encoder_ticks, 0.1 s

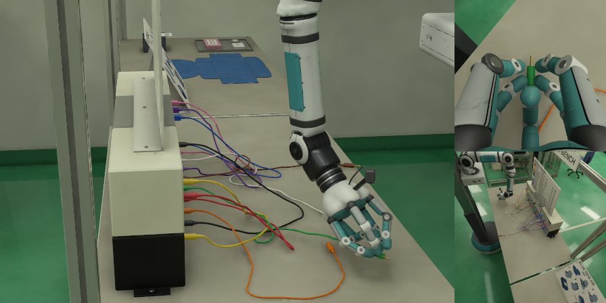R joints 12 78 109 51 44 -44, 294 89 58, -40 64 -66, 78 -13 -61, 23, tips 0 -24 147, 23 -8 147, 9 8 144, 13 -17 93, -10 -5 143. Torso joints 970. Base. Camera 728 1259 716, -11 -93 -35, -99 12 0
2186,2941,3286,2627,2550,1550,23,0,-24,147,23,-8,147,9,8,144,13,-17,93,-10,-5,143,970,0,0,2048

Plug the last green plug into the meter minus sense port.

2198,2933,3295,2634,2549,1548,8,0,-24,147,23,-8,147,1,1,138,13,-17,94,-1,1,137,970,0,0,2048
